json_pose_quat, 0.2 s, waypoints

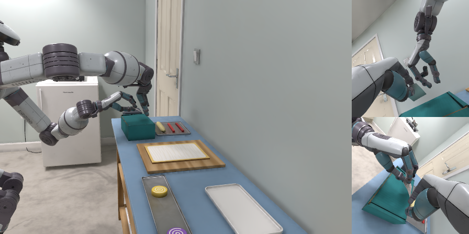R 857 -158 146, 24 -5 -97, 13 99 -2, 3, tips 22 42 153, 24 75 155, 9 54 93. L 801 -85 157, 89 -2 -45, -45 -5 -89, 0, tips 22 -50 152, 30 -66 154, 6 -66 154. Base. Camera 460 -1631 531, 35 90 -26, 94 -35 3
{"right": {"position": [0.857, -0.158, 0.146], "rotation": [0.122, 0.062, 0.990, -0.017], "gripper": 0.003, "thumb": [0.022, 0.042, 0.153], "index": [0.024, 0.075, 0.155], "middle": [0.009, 0.054, 0.093]}, "left": {"position": [0.801, -0.085, 0.157], "rotation": [0.355, -0.614, 0.592, -0.383], "gripper": 0.000, "thumb": [0.022, -0.050, 0.152], "index": [0.030, -0.066, 0.154], "middle": [0.006, -0.066, 0.154]}, "base": [0.000, 0.000, 0.000]}

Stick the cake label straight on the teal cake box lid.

{"right": {"position": [0.855, -0.117, 0.139], "rotation": [0.122, 0.061, 0.990, -0.019], "thumb": [0.022, 0.041, 0.153]}, "left": {"position": [0.801, -0.082, 0.141], "rotation": [0.363, -0.599, 0.609, -0.374], "thumb": [0.022, -0.056, 0.150], "index": [0.030, -0.062, 0.152], "middle": [0.007, -0.062, 0.153]}}
